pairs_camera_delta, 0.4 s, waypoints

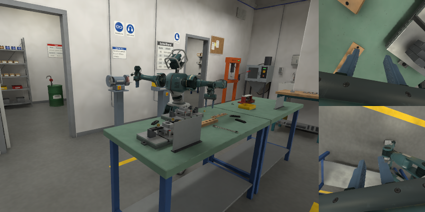R -260 -232 2171, -3 97 23, 34 -21 92, 26. L 475 5 1750, -4 97 23, -90 -13 42, 52. Base. Camera 502, 3 -97 -23

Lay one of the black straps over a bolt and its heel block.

R: position x=+0 y=+0 z=+0 | L: position x=+145 y=+55 z=-42 rotation rx=+1.4 ry=-28.2 rz=-6.2 | base forward=+0 left=+0 turn_left=+0.0
